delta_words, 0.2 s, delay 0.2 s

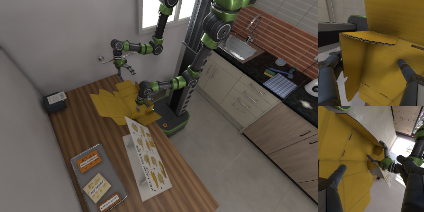R -160 822 843, 56 60 -57, 69 -72 -7, 116, tips 0 -67 145, 12 66 147, -12 66 147. L -9 950 675, 24 92 32, -71 39 -58, 116, tips 0 71 143, 12 -63 146, -12 -61 147. Base. Camera 1834, 9 81 58, 99 -11 0

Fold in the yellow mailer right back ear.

R left 79 down 58 near 9 tipnear 18 cw 16 tipright 6 open 1t500499500i500500500m500500500 L right 2 down 9 tipaway 2 tipright 2 open 6t500504499i500500500m500502500 B500500500
